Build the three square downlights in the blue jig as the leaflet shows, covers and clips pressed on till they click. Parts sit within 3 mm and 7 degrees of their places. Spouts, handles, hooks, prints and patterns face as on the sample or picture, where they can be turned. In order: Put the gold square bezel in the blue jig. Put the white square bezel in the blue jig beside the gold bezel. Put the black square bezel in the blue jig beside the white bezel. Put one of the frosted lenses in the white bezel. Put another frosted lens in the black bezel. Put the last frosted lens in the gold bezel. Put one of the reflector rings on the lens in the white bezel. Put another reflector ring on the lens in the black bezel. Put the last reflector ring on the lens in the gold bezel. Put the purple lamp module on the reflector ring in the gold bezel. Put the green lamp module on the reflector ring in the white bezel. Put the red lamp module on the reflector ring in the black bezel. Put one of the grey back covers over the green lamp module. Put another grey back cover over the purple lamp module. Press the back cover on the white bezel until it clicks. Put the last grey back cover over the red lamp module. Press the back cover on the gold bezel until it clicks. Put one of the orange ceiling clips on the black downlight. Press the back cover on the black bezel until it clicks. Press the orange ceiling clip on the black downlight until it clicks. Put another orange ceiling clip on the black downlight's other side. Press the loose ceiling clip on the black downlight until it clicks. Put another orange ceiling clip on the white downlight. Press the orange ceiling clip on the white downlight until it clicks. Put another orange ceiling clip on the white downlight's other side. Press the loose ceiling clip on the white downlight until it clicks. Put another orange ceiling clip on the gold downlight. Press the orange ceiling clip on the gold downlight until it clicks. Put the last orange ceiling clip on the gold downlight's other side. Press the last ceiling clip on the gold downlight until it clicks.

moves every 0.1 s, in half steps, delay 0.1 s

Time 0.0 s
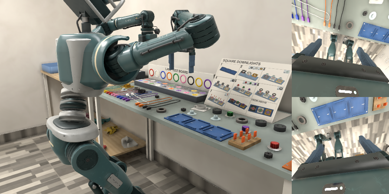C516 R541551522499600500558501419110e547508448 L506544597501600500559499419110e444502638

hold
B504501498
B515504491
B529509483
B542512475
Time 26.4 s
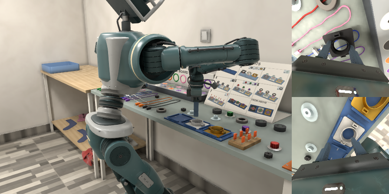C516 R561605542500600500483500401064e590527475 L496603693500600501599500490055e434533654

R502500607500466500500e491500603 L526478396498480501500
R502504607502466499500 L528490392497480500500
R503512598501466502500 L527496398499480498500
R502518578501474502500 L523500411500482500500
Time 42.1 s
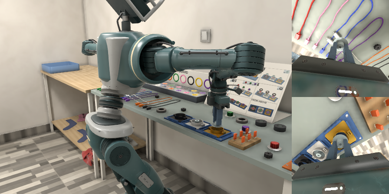C516 R578607509500600500520500402020e578528437 L482598678500600500589500453021e416531644

L526506456500522500500
L514504476499512498500
L504500492
hold
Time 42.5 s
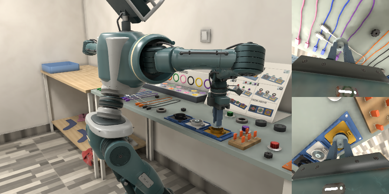C516 R578608509500600500520500402020e578529437 L488600668500600500580500440021e418531645

L500500500
hold
hold
R499506498
R499510498
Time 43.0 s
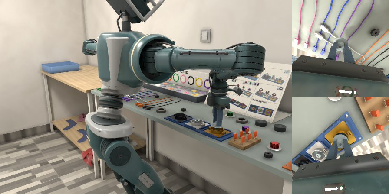C516 R578608509500600500520500402020e578529438 L488600668500600500580500440021e417531645

R499516498
R500518500
R500520500
R500520500
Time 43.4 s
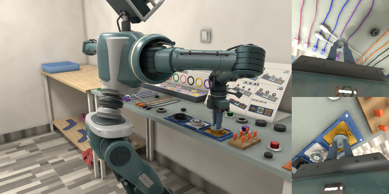C516 R578611508500600500520500402020e579530438 L488600668500600500580500440021e417531645

R500516500
R500510500499500498510
R500506500499500498505
R500502500500500500500
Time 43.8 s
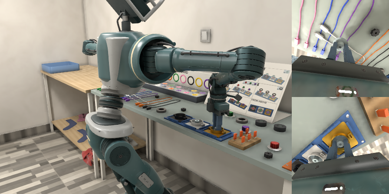C516 R578614508500600500520500402024e579531439 L488600668500600500580500440021e417531645

hold
R502496499 L502500496
R500484500 L512498477500504500500
R503468500500500500537 L525494454500506500500
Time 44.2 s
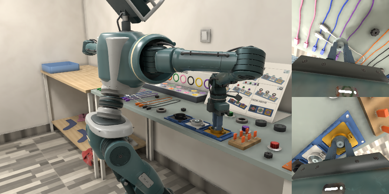C516 R578614508500600500520500402025e579531439 L488600667500600500580500440021e417531645

R518460506 L536492430501508502500
R538460515 L543490413500510500500
R568470527e516480529 L547492405498512501500
R593480535e522482539 L547492405498512501500
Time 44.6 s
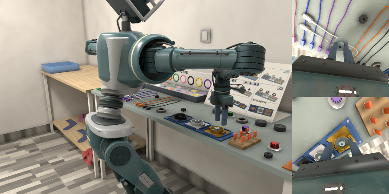C516 R584606511500600500520500402053e579529439 L496598652500600501575500434021e421531647

R604490539e526490551 L548494407499510498500
R605494541 L549496406499510498500
R605500541 L548498404499512498500
R607506542 L548500404500512500500
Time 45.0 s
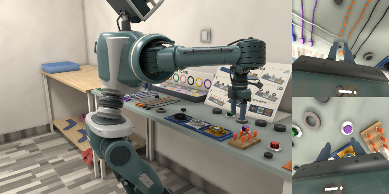C516 R606603519500600500520500402062e584526449 L507597631500600500570500428021e434532654

R605512541 L547500405498510501500e611510525
R601516539 L547502405497510500500e621506515
R585520531502500499500 L547504405499512498500
R563522523 L548504407499512498500
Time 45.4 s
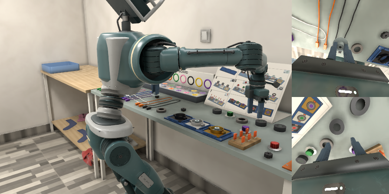C516 R628606528500600500520500402062e589530465 L517597611500600500563500423021e458534660

R534518513 L548506404500510500500
R511512504 L548508404500510500500
R502506499 L545510404499512498500e625512457
L547510405499512498500
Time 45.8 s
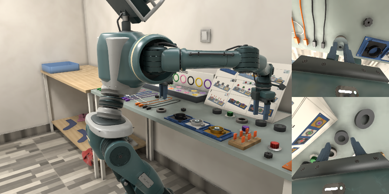C516 R635609530500600500520500402062e590533473 L527599590499600501557501418021e487538656

L549512406499512498500
L548514404499512498500
L547516405499512498500
L543516411500512500500
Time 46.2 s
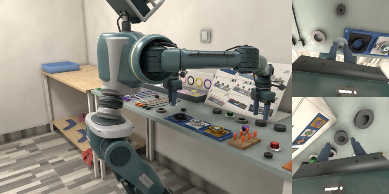C516 R635609530501600500520500402062e590533473 L538601570500600500549500413021e511541643

L536520427500510500500
L525524449
L514518473497502500500
L504508492
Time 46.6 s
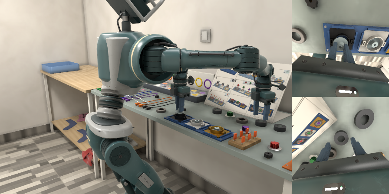C516 R635609530501600500520500402062e590533473 L545606556500600501545501410021e524545628

hold
hold
hold
L500504500
L501510502
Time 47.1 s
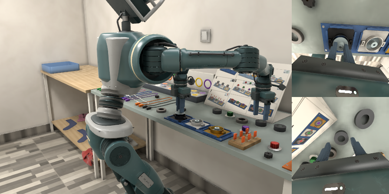C516 R635609530501600500520500402062e590533473 L545606555500600500544500410021e525546628

L500516500
R500502500 L500518500
R505510496 L500520500
R508520494 L500518500
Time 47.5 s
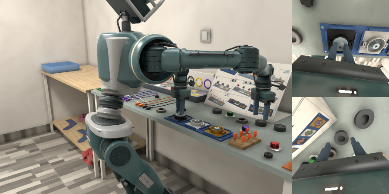C516 R635609530501600500520500402062e590533473 L545609555499600500544500410021e525547627

R506528495 L500514500
R503528500 L500510500
R501518502
R500506500
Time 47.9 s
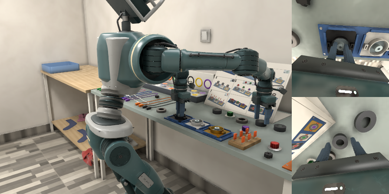C516 R636615529500600500520500402062e590536474 L545613556500600500544500410021e524549627

hold
R500500500500500500481 L500502500500500500510
L500502500500500500505
hold
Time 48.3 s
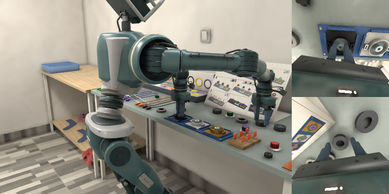C516 R636615529501600500520500402062e590537474 L545613556500600500544500410025e524549627

L500500500500500500497
hold
hold
hold
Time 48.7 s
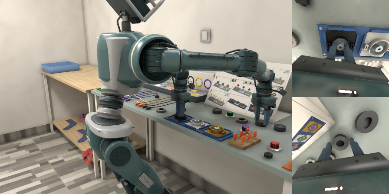C516 R636615529501600500520500402051e590537474 L545613556500600500544500410024e524549627

hold
R500498500 L500498500
R500490500500500500495 L500484500
R499478498 L501468502500500500539
R494460499 L511460507
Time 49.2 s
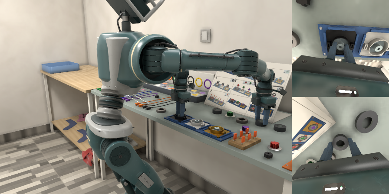C516 R636615529501600500520500402047e590536474 L545611555500600500544500410024e524548627

R484448500e499464486 L523462515e500486503
R454448501 L545468530e494474515
R422456502498500501500 L565474542
R402468503 L577478550
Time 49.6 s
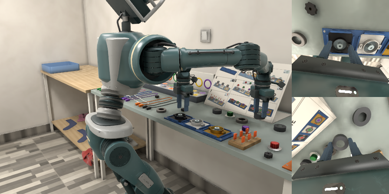C516 R631605529501600500520500402047e590529470 L550604559500600500544500410056e524544629

R396482502 L577484550
R394490504 L580488551
R392494503 L580492551
R390498504 L581498552502500499500
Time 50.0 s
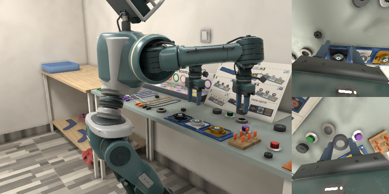C516 R609600530500600500520500402047e588525461 L567600570499600500544500410063e523540631

R393502505 L576502549
R393506505 L564504541
R394510504 L548504530
R394516504e505500522 L525502515
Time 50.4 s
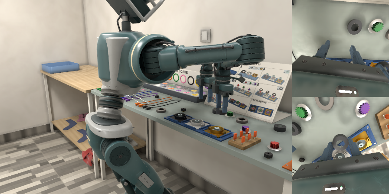C516 R586600531500600500519500402047e587524459 L583599580499600500544500410063e525539628

R399520505
R417522503500500500500
R440524502
R468518502
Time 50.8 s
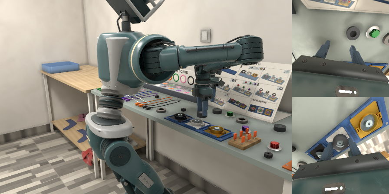C516 R565604531500600500520500402047e589525464 L586600582500600500544500410063e526539627

hold
R500502500
hold
hold
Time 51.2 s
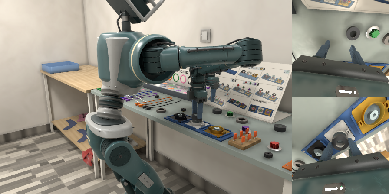C516 R561606532500600500519500402047e589527467 L586600582500600500544500410063e526539627

hold
R501504502
R504508502
R503514500
R500518500
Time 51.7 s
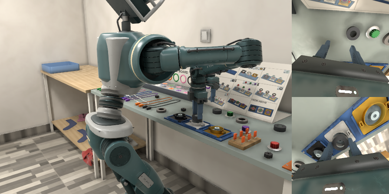C516 R561607532500600500520500402047e589527467 L586600582500600500544500410063e526539627

R500520500
R500518500
R500514500
R500510500500500500510
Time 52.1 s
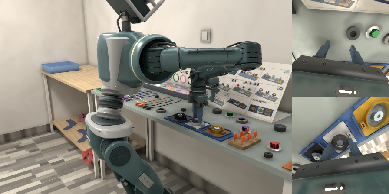C516 R561611532500600500519500402047e589529468 L586600582500600500544500410063e526539627

R500506500500500500509
hold
hold
R501500502 L503502500
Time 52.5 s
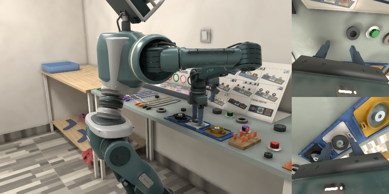C516 R561612532500600500520500402056e589530468 L586600582500600500544500410063e526539627

R500488500 L513506494
R503474500500500500506 L528512487
R516464497 L540520480
R536464491500502500500 L545526476
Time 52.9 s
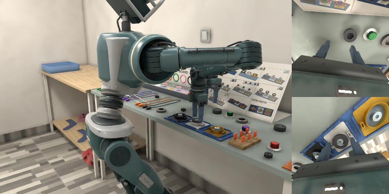C516 R562609532500600500520500402062e589529467 L590601581500600500544500410063e528540624

R565472485500504500500 L538530480
R590478481500506500500e487482456 L525528487
R602486479500506500500e488486463 L513518494
R603490481500506500500 L504510499
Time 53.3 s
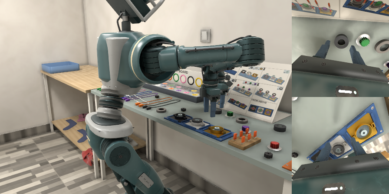C516 R577603528500600500516500401062e587525459 L597607577500600500544500410063e533543615

R602492479500506500500
R602494479500506500500
R602498479499506498500 L500500500
R603502478499506498500
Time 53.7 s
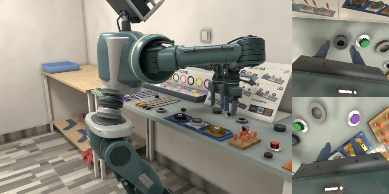C516 R600601524499600500512500401062e586524454 L597608577500600500544500410063e533544614

R602506479500506500500
R602508479502506499500
R600510480502504499500
R603512481499504498500
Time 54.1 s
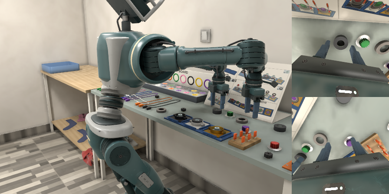C516 R622603519500600500508500400062e587527456 L597608577500600500544500410063e533544614

R602516479499506498500
R599518482502508499500
R580522484
R558522489
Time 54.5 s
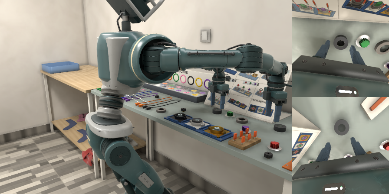C516 R643606515499600500503500400062e589532465 L597608577500600500544500410063e533544614

R532516495499502498500
R510510500
hold
R500502500
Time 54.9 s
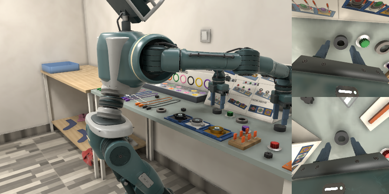C516 R649609514500600500502500400062e590535472 L597608577500600500544500410063e533544614

hold
hold
R502508496 L502512499
R505518491 L502522499
R505528493 L500524497
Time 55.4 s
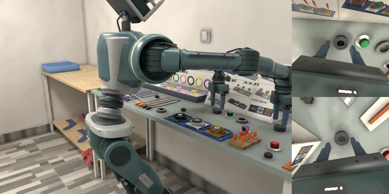C516 R649610514500600500502500400062e590536472 L597609577500600500544500410063e533544614

R502528499 L502520499
R500518500 L500512500
R500506500
hold
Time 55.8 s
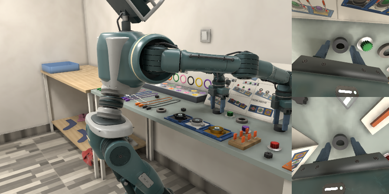C516 R650615513500600500502500400062e590539473 L598613577500600500544500410063e533546613

R500500500500500500481 L500500500500500500481
hold
hold
hold
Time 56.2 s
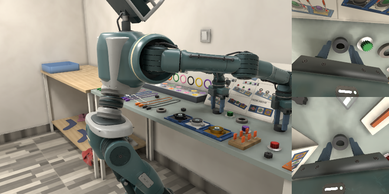C516 R650615513500600500502500400050e590539473 L597613577500600500544500410051e533546613

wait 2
R500498500500500500494 L500498500500500500494
R500490500 L500490500
R500480500 L499478498
R496462501e501474489 L493458498
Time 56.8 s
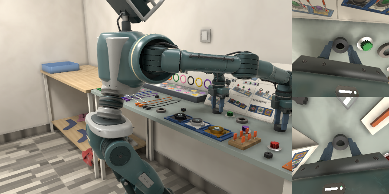C516 R650614513500600500502500400047e590538473 L597613577500600500544500410048e533546613

R487448500e499462477 L482444494
R456446497 L451448481
R427456493 L418462466
R408470492 L399478461
